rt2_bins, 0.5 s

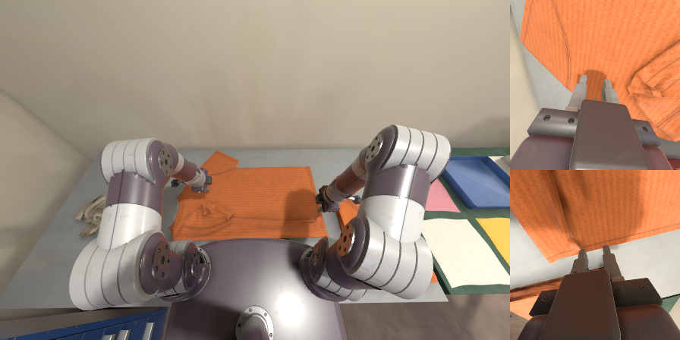R 318 -288 872, 14 -1 -99, 99 1 14, 30. L 421 227 880, 35 0 -94, -94 -2 -35, 30. Base. Head 0 54. Camera 12 0 1568, 58 0 -81, 0 -100 0

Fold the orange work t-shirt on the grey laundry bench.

0 193 128 126 128 138 130 173 178 133 126 128 149 128 165 128 128 128 128 128
